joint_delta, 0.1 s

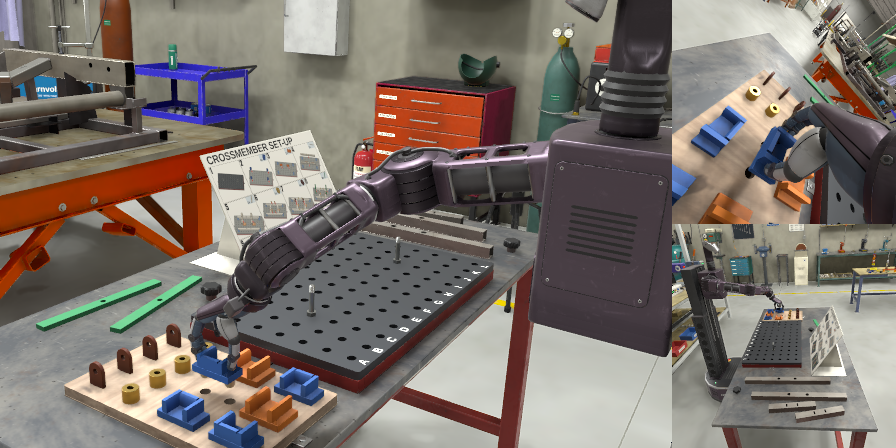R joints 80 0 -104 74 45 -69 89, 556 114 66, 0 0 -100, 100 1 0, 42, tips 13 12 104, 20 67 105, 6 67 105, -8 34 48, -18 34 44. Torso joints 692. Base. Camera -101 828 588, 51 -80 -31, -84 -55 3

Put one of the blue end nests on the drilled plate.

R516514491529510496512485t501522495i499488498m500487497r500500499l500500500 B500500500
